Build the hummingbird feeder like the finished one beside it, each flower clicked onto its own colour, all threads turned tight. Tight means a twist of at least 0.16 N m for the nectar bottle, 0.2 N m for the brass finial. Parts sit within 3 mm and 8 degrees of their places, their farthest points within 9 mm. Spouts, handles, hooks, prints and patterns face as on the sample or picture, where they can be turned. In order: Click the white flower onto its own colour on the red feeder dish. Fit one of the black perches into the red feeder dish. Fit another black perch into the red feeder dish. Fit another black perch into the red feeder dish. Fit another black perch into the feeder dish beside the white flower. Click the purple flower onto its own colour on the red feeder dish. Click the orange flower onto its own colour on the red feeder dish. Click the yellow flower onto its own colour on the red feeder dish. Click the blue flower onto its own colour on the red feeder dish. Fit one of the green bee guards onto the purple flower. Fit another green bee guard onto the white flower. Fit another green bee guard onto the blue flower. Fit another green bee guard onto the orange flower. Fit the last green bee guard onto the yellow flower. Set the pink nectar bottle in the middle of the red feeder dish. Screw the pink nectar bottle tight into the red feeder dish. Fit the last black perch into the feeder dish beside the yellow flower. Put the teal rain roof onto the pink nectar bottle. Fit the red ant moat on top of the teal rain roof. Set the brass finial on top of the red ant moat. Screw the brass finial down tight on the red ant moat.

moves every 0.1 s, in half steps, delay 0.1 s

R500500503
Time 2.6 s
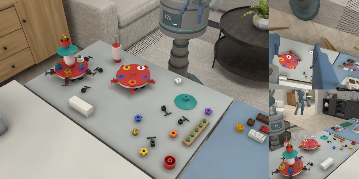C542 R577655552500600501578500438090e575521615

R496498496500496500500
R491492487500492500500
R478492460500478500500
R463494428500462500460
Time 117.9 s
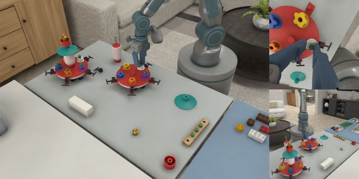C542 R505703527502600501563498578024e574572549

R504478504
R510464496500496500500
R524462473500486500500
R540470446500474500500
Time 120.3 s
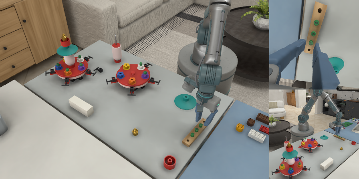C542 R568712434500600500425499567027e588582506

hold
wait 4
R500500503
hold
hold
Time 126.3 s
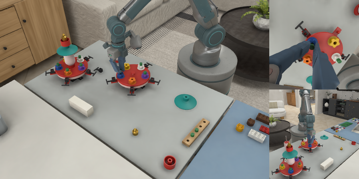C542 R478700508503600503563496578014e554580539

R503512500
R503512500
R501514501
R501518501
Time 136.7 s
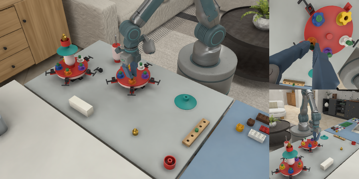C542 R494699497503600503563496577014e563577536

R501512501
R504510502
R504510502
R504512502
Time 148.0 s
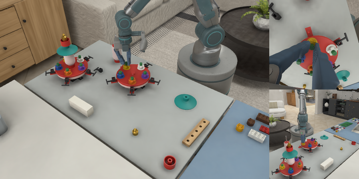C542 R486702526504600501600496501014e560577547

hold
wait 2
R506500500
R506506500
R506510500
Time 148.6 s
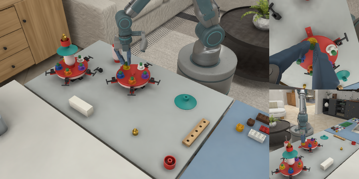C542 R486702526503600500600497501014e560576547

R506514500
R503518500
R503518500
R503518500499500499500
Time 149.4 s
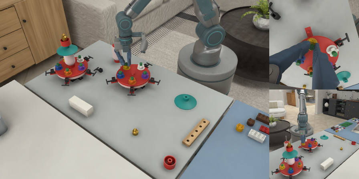C542 R486703526503600500600497501014e559577546

hold
hold
hold
hold
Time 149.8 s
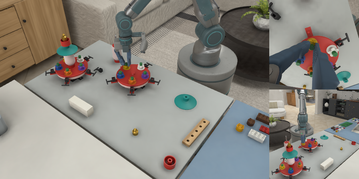C542 R486703526503600500600497501014e559577547

hold
R504500502
R504500502500500500500
hold
hold
R503500500500500500511
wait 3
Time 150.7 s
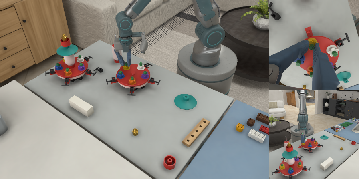C542 R486703526503600501600497501024e559577546

hold
R504494502
R507486502499500499500
R507478502
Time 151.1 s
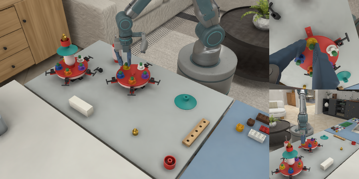C542 R486702526503600500600497501025e560577547

R505476503
R497484503
R490494504
R484500503
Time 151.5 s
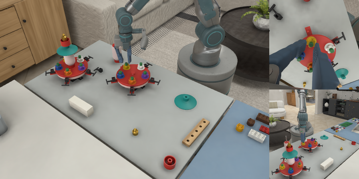C542 R486698526503600500600497501025e562575547

R484502503
R490502504
hold
hold
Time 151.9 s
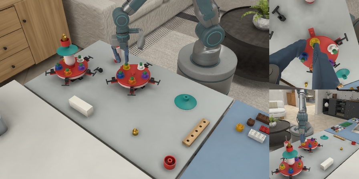C542 R483698526504600500600496501025e559577547

hold
R503502500
R503508500500498500500
R503510500
R501512501
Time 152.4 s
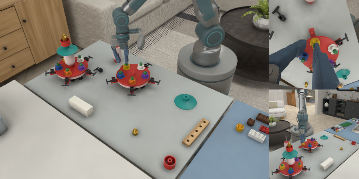C542 R483699526504600500600496501025e559577547

R503510503
R503512503
R504516502
R504520502
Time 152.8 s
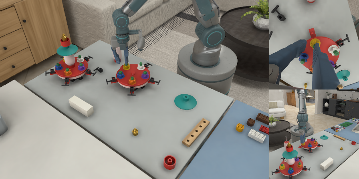C542 R482700526503600500600497502025e558577547

R503524500
R503528500
R504532502
R504536502
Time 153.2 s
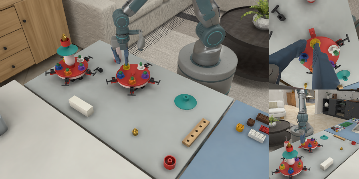C542 R482700526503600500600497502025e558577547

R501502501500500500500
hold
hold
hold
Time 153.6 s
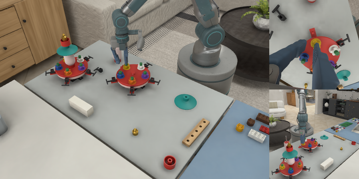C542 R482700526504600500600496502025e558577547

hold
hold
R507502505
R506488516
R502472533499500499540
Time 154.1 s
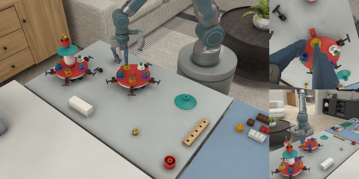C542 R482700526503600500600497502025e558577547

R495448563500500500540
R490432591500502503540
R488426607
R487428613501500501500
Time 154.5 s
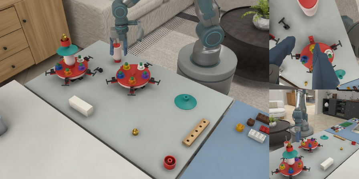C542 R481690538503600499600497501066e564575552

R488436610503500503500
R490446600
R493466573501500501500
R496488544
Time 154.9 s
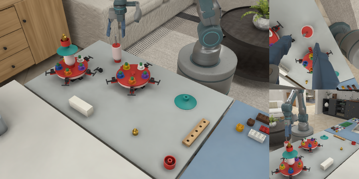C542 R477676560501600499600499501066e568573558

R500500518
hold
hold
R501506499
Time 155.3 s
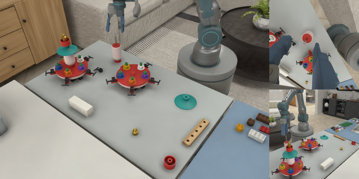C542 R476674566500600499600500501066e567573560

R499510496
R498512494
R500514497501500501500
R501534499
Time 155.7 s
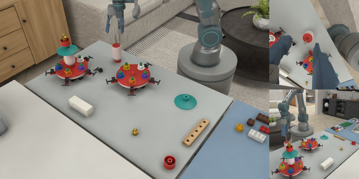C542 R475676565500600500600500501066e566574560

R503554500
R501570501
R504574502
R504570502
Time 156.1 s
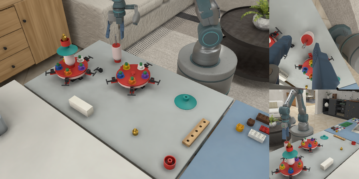C542 R475686565500600500600500501066e562575560

R503562500
R501548501
R501536501
R500520503
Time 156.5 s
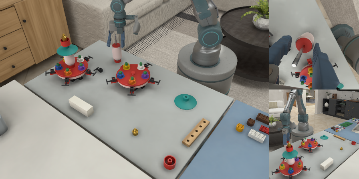C542 R475699564500600500600500501066e556578560

R499512501499500501460
R501504501500500500460
R501502501500500500460
R503500500500500500490
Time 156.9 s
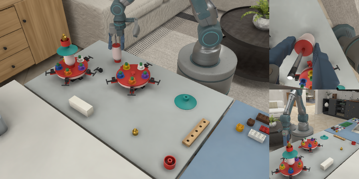C542 R475702565500600500600500501055e554579561

R504496502500500500490
R504480502500498500490
R504456496500494500500
R511428477500476500500
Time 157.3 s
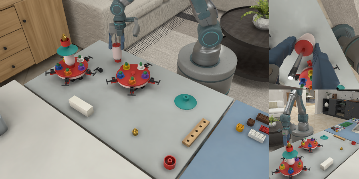C542 R475701564500600500600500502055e555579561

R521408455500454500500
R532410434500434500500
R536424420499420499500
R537442412499412499500
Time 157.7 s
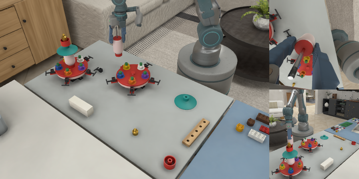C542 R478683555499600501595500532055e567573557

R538456407499408499500
R541470405499406499500
R541486405499406499500
R538512410499412499500
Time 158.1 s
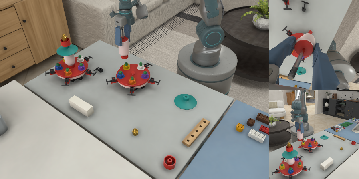C542 R486673536500600501554499584055e577571553

R533536420497422500500
R523548448497448500500
R511548477497476500500
R503530495499492501500
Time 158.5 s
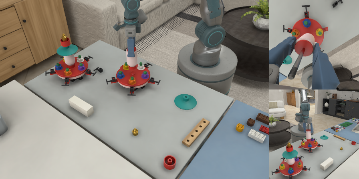C542 R493678520500600501502499600055e579570549

R503512500500498500500
hold
hold
hold
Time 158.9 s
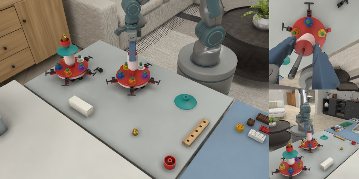C542 R493682519500600500499500600055e577571549

R504504502499500501500
R504506502497500503500
R504508502
R501510501
R501512501
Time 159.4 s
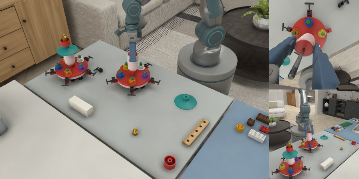C542 R494683519499600499499501600055e577571549

R503512503
R506500500
hold
hold
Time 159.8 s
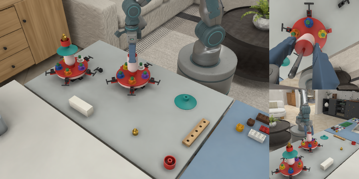C542 R493684519499600499499501600055e576571548

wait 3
R513502502500534500500
R520502498500572497500
R524502494500596497500
R525502489499606499500
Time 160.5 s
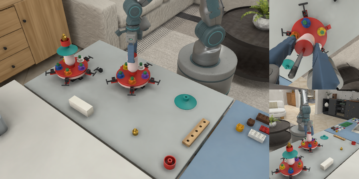C542 R495684519499600500524501597055e577571549

R524502484499612499500
R520502480497614497500
R514502477496614498500
R510502475496614498500
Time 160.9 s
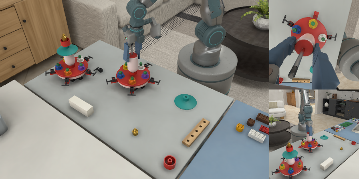C542 R499684515499600501587500549055e580570548

R504502475494614500500
R499502474496612501500
R493502477496612501500
R489502478496614501500
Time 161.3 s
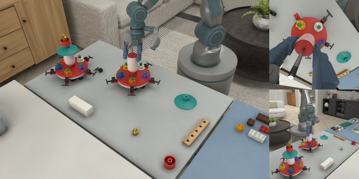C542 R500685510500600501594500467055e578571547

R484502482497614503500
R481502487497614503500
R478502493497614503500
R476502497497614503500
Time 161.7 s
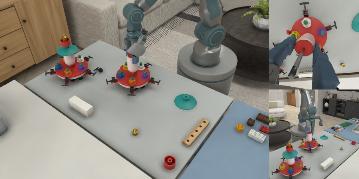C542 R496685506501600501538500408055e574572544

R477502504498614504500
R478502509498614504500
R481502514498614504500
R483502517500614503500
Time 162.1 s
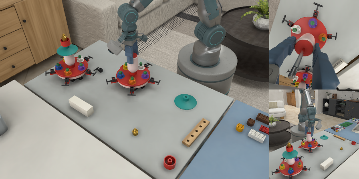C542 R490685506501600500456501410055e570573543

R487502522500614503500
R493502525500614503500
R497502527500616503500
R503502527500616503500
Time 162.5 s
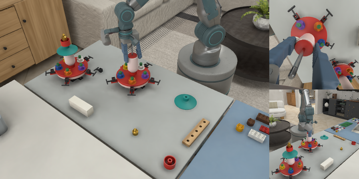C542 R487685510501600500404501473055e568574544

R508502527500614503500
R514502525501612501500
R516502521501602501500
R516502515501586501500
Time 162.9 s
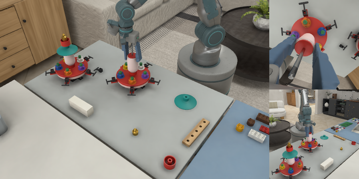C542 R487685516501600499416501554054e570573546

R511502509501552501500
R507502505501520501500
hold
hold
